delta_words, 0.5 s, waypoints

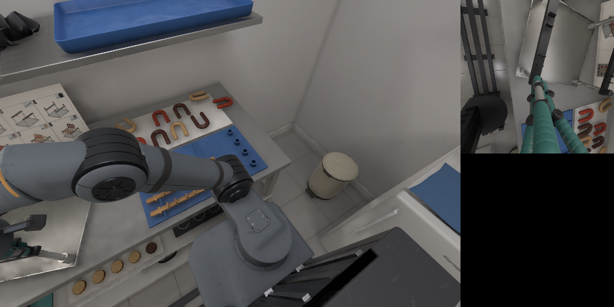R -491 481 76, -35 93 11, -88 -37 29, 2. Base. Camera 668, 0 81 59, 100 0 0

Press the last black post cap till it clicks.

R right 43 up 9 away 24 tipaway 2 cw 9 tipright 4 open 33
